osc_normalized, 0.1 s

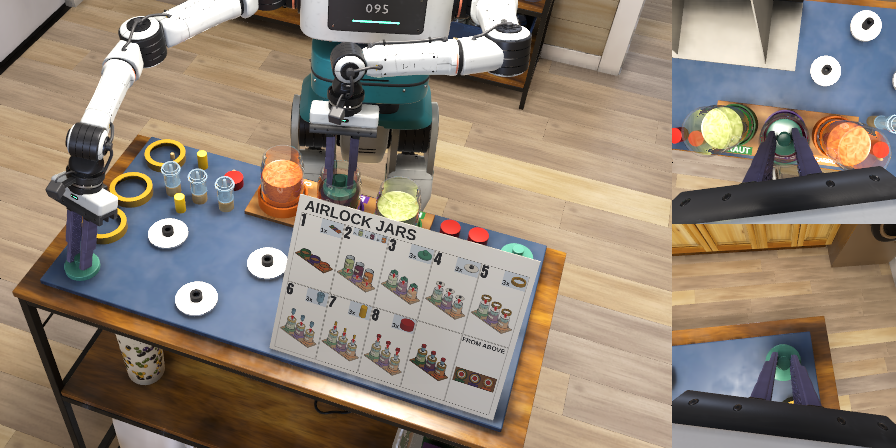R 622 -558 47, 26 -17 -95, -53 -85 0, 22. L 455 -58 136, 17 -1 -98, -4 -100 0, 29. Base. Camera 1689 -67 1318, -69 0 -73, -4 100 4

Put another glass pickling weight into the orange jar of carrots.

[0.001, 0.001, 0.024, 0.000, 0.000, 0.000, 0.81, -0.001, -0.001, 0.025, 0.000, 0.000, 0.000, 0.54, 0.000, 0.000, 0.000]
